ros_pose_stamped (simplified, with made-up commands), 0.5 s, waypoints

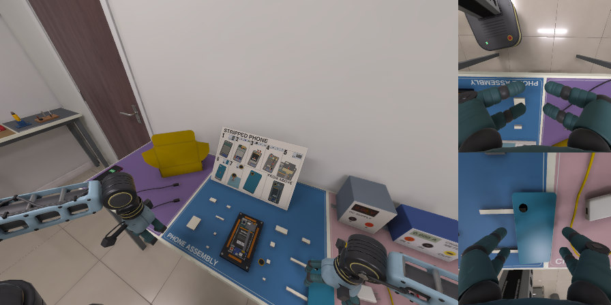R 328 -230 48, -1 0 -100, -21 -98 0, 84, tips 18 -50 131, 19 50 131, -19 50 131, -19 -50 131. L 301 336 132, 0 0 -100, 19 98 0, 24, tips 18 20 109, 19 -20 109, -19 -20 109, -19 20 109. Base. Camera 136 22 646, 77 20 -61, 25 -97 0
right_pose: {position: {x: 0.3284, y: -0.2295, z: 0.0479}, orientation: {x: -0.994, y: 0.108, z: 0.003, w: 0.001}}
right_gripper: {position: 0.0839}
right_thumb: {thumb_x: 0.0185, thumb_y: -0.0502, thumb_z: 0.1314}
right_index: {index_x: 0.0186, index_y: 0.0499, index_z: 0.1311}
right_middle: {middle_x: -0.0186, middle_y: 0.0500, middle_z: 0.1310}
right_ring: {ring_x: -0.0186, ring_y: -0.0499, ring_z: 0.1310}
left_pose: {position: {x: 0.3007, y: 0.3359, z: 0.1317}, orientation: {x: 0.098, y: 0.995, z: -0.001, w: 0.002}}
left_gripper: {position: 0.0237}
left_thumb: {thumb_x: 0.0185, thumb_y: 0.0201, thumb_z: 0.1089}
left_index: {index_x: 0.0186, index_y: -0.0198, index_z: 0.1089}
left_middle: {middle_x: -0.0186, middle_y: -0.0200, middle_z: 0.1092}
left_ring: {ring_x: -0.0186, ring_y: 0.0200, ring_z: 0.1091}
base: {forward: 0.0000, left: 0.0000, turn_left: 0.000}

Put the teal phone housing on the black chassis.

right_pose: {position: {x: 0.3255, y: -0.2292, z: 0.0157}, orientation: {x: -0.995, y: 0.103, z: 0.000, w: 0.002}}
right_thumb: {thumb_x: 0.0185, thumb_y: -0.0505, thumb_z: 0.1314}
right_index: {index_x: 0.0186, index_y: 0.0497, index_z: 0.1310}
right_middle: {middle_x: -0.0186, middle_y: 0.0504, middle_z: 0.1309}
right_ring: {ring_x: -0.0186, ring_y: -0.0503, ring_z: 0.1310}
left_pose: {position: {x: 0.3007, y: 0.3357, z: 0.1317}, orientation: {x: 0.098, y: 0.995, z: -0.001, w: 0.002}}
left_thumb: {thumb_x: 0.0185, thumb_y: 0.0209, thumb_z: 0.1093}
left_index: {index_x: 0.0186, index_y: -0.0197, index_z: 0.1090}
left_middle: {middle_x: -0.0186, middle_y: -0.0199, middle_z: 0.1093}
left_ring: {ring_x: -0.0186, ring_y: 0.0199, ring_z: 0.1092}
base: {forward: 0.0000, left: 0.0001, turn_left: 0.000}
